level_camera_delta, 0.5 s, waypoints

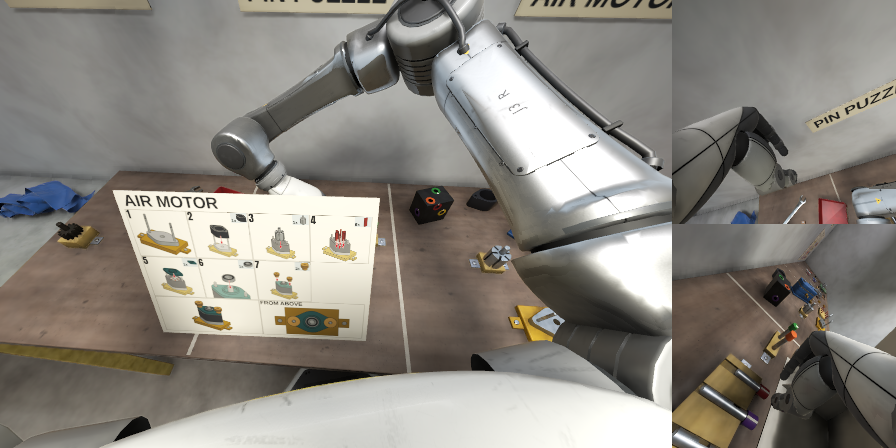R -62 438 329, -1 98 -18, 100 0 -7, 12, tips 15 30 134, 16 71 135, 7 47 80, -11 44 71. L -221 -58 470, 0 100 0, 15 0 -99, 13, tips 15 -30 134, 16 -71 135, 7 -47 80, -11 -44 71. Base. Head -9 52. Camera 1365, 0 79 61, 100 0 0

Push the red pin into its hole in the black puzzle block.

R499545498500500500499t500500500i500500501m500500499r500500500 L500500499500500500501t500499500i500500500m500500500r499500500 B500500500 E500499
